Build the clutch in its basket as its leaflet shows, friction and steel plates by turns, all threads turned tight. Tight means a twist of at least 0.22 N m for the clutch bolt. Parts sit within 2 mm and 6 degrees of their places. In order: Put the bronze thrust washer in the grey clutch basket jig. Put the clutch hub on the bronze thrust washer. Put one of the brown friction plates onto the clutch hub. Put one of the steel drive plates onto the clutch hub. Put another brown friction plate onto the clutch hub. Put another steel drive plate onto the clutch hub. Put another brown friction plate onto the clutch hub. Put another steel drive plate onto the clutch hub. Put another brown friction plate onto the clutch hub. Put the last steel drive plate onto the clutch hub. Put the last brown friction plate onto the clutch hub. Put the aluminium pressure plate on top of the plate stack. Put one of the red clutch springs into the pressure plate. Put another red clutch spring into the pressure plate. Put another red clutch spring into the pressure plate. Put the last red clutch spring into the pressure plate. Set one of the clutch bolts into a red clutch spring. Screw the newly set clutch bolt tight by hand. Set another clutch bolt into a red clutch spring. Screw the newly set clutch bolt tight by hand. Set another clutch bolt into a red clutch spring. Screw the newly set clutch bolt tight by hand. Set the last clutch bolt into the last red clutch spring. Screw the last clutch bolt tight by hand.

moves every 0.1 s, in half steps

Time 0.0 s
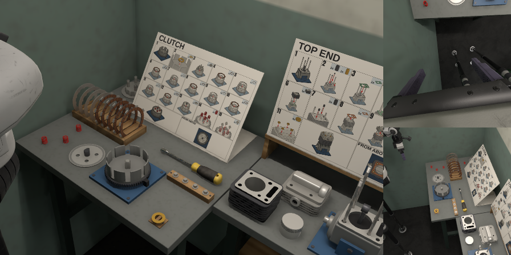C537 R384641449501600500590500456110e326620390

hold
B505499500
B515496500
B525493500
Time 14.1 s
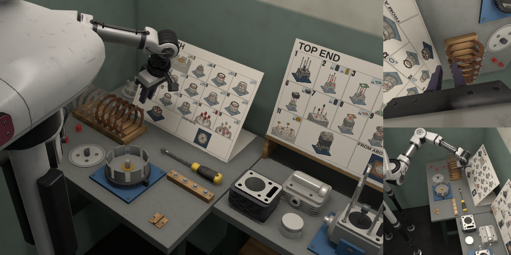C537 R473681527473593525433500425024e407606484

R465496586521602515500e443484476
R458496583523602512500e421486466
R455496581524602507500e404494456
R450498577525602503500e389510445
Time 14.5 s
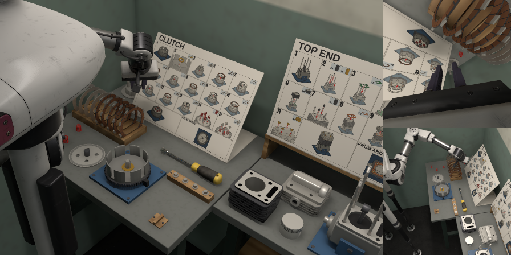C537 R464680544493585552401500487024e393604478

R448502573524600497500e388522440
R451508561521586495500
R459514550518566496500
R476520530512542497500
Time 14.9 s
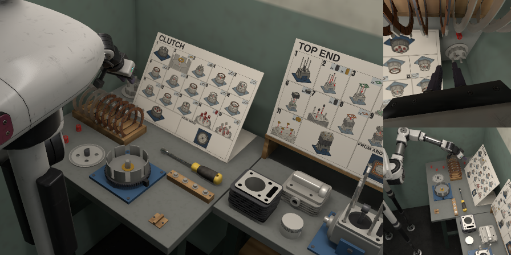C537 R455682556525578558408500540024e375609468

R487520515507522497500
R495512504502510497500
hold
R500500500
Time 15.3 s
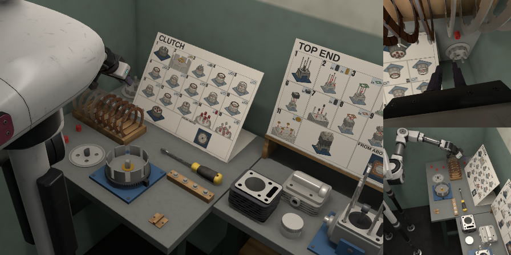C537 R454684557530577557411500546024e372612467

hold
R502500501500500500477
R507496510
R517488524
R531478547
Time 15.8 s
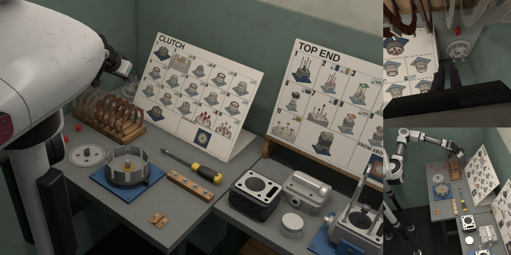C537 R456683560530577557411500546005e374612468

R541474564e556498542
R544480566e560502543
R538490560
R525504540
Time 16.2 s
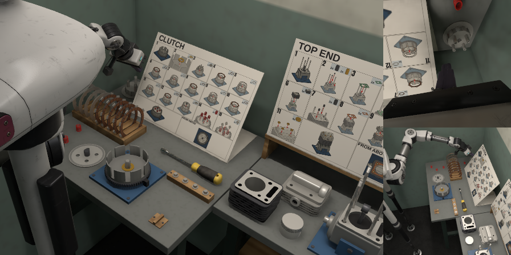C537 R464680573530577557411500546000e384613476

R514510522
R504510508
hold
hold
